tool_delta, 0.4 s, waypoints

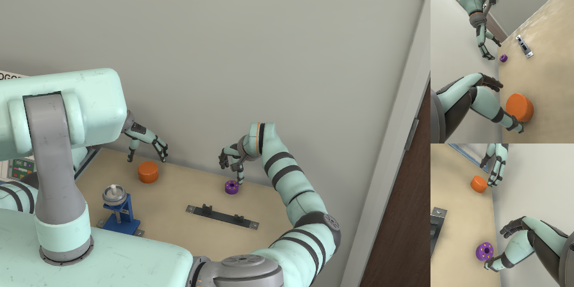R 54 867 943, 0 100 0, -55 0 84, 59, tips 13 3 105, 17 75 105, 3 75 105. L -178 862 993, 0 100 0, -100 0 -5, 78, tips 13 6 104, 18 -85 105, 4 -85 106. Base. Camera 931, 1 63 78, 100 -1 0

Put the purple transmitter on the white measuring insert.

R500500506500500500499t500502500i500498500m500498500 L500501500500500500499t500500500m500500500 B500500500
